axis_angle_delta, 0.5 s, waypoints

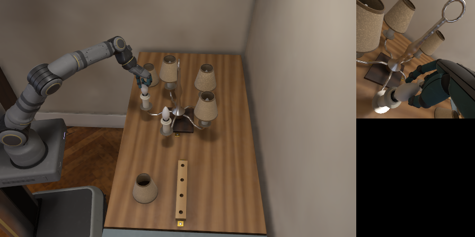R 553 205 232, -1 2 -100, 87 -49 -2, 6, tips 2 25 104, 26 51 105, 6 37 59. Base. Camera 563 -802 1165, 9 65 -76, 99 -13 1

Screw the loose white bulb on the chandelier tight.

position: 0.0 0.0 0.0; gripper: 0.0; thumb: 1.3 0.8 -0.3; index: -0.8 -0.9 -0.4; middle: 0.0 0.0 0.0
base: 0.0 0.0 0.0
